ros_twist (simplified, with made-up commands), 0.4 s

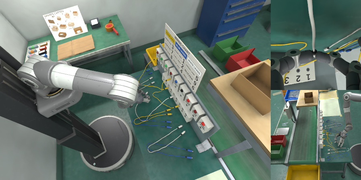R 536 -34 800, 70 26 -66, -25 96 12, 3, tips 0 -18 159, 30 95 176, 0 9 160, -30 95 176. Base. Camera 286 -576 1781, 17 53 -83, 87 -48 -13

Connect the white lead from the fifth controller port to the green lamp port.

twist: {linear: {x: 0.036, y: 0.019, z: 0.147}, angular: {x: -0.05, y: -0.01, z: -0.44}}
gripper: {position: 0.000}
thumb: {thumb_x: 0.000, thumb_y: 0.007, thumb_z: -0.006}
index: {index_x: 0.000, index_y: 0.000, index_z: 0.000}
middle: {middle_x: 0.000, middle_y: -0.010, middle_z: -0.007}
ring: {ring_x: 0.000, ring_y: 0.000, ring_z: 0.000}
cmd_vel: {linear: {x: 0.000, y: 0.000}, angular: {z: 0.000}}
